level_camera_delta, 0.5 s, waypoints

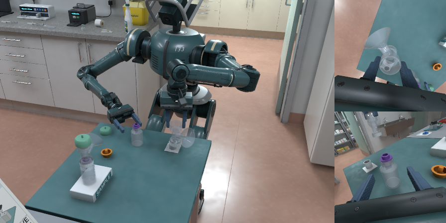R -158 726 1139, 57 23 -79, -81 -1 -58, 77. L 32 595 951, -1 100 0, -100 -1 4, 46. Base. Camera 796, 0 50 87, 100 0 0

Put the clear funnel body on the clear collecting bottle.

R522507476 L447429578500478500486
